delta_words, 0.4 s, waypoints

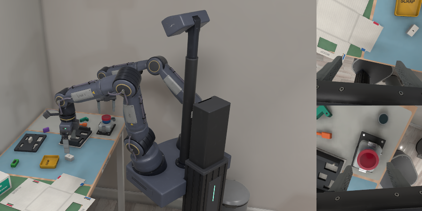R -273 962 1823, 0 100 0, 96 0 27, 70. L -368 876 1340, 0 100 0, 2 0 100, 110. Base. Camera 1089, 1 45 89, 100 -3 0

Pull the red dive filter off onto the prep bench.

R left 3 down 42 away 2 L right 0
